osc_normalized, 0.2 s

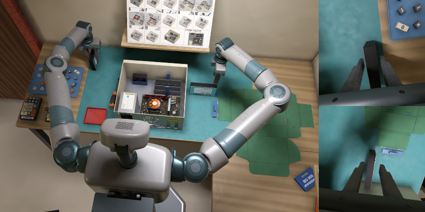R 642 -351 1037, 0 0 -100, -100 0 0, 40. L 796 365 918, 0 0 -100, 0 100 0, 42. Base. Camera -242 -151 2401, 45 5 -89, 10 -100 -1

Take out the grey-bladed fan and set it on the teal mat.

[-0.004, 0.103, 0.010, 0.001, -0.026, 0.111, -0.24, 0.000, 0.004, 0.061, 0.000, 0.000, 0.000, 0.35, 0.000, 0.000, 0.000]
